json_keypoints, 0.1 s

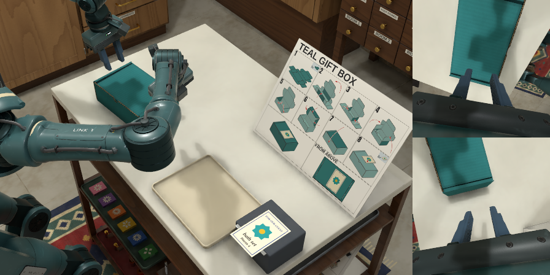R 504 -215 149, 30 33 -89, 95 -8 29, 34. L 492 21 152, 13 -8 -99, -99 1 -13, 36. Base. Camera -211 -1088 1108, 49 52 -70, 72 -70 -1
{"right": {"points": [467.6, -254.4, 256.2, 478.2, -212.5, 141.0, 529.6, -217.0, 156.8]}, "left": {"points": [476.4, 31.0, 270.4, 463.8, 21.5, 148.2, 519.2, 20.7, 155.3]}, "base": [0.0, 0.0, 0.000]}

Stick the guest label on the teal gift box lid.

{"right": {"points": [431.2, -304.1, 258.4, 450.4, -266.1, 143.1, 500.6, -270.8, 162.5]}, "left": {"points": [534.2, 51.9, 266.3, 529.1, 28.8, 148.2, 549.1, 28.5, 149.1]}}
